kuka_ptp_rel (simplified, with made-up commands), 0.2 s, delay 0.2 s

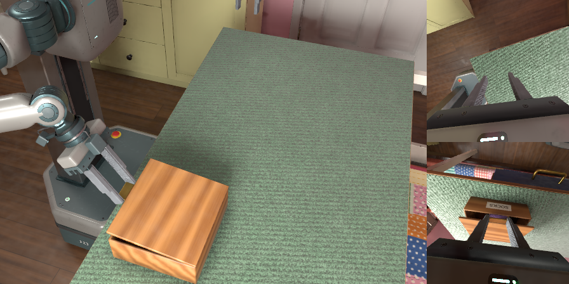R joints 89 102 -87 138 -107 65 -142, 441 -494 114, 52 1 -85, -2 100 0, 50. L joints 95 67 -83 124 98 -98 -40, 473 360 143, 0 0 -100, 99 -12 0, 60. Torso joints 612. Base. Camera 867 -1029 945, -24 65 -72, 94 35 0

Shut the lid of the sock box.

R: PTP_REL {A1 -0.25, A2 -0.33, A3 -0.03, A4 -0.25, A5 0.04, A6 0.11, A7 0.11}
R: GRIP(39.7)
L: PTP_REL {A1 0.01, A2 -0.06, A3 -0.01, A4 -0.03, A5 0.01, A6 -0.02, A7 0.03}
